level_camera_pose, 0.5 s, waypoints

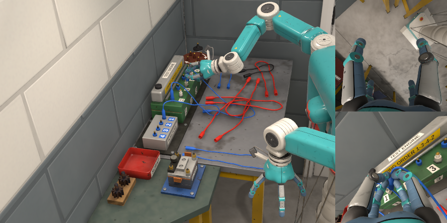R 11 896 1643, -86 35 37, 38 93 0, 10, tips 0 -9 123, 10 0 122, 0 15 123, -14 0 123. L 235 897 889, 0 100 1, 4 -1 100, 126, tips 0 73 123, 73 0 123, 0 -73 123, -73 0 123. Base. Camera 1881, -5 55 83, 100 9 0
R503724661414535537538593500010t500500500i500500500m500500500r500500500 L559724472500600501504499600126t500500500i500500500m500500500r500500500 B500500500

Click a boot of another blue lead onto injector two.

R492722663408510538532575557000t500521485i472500478m500468477r531500478
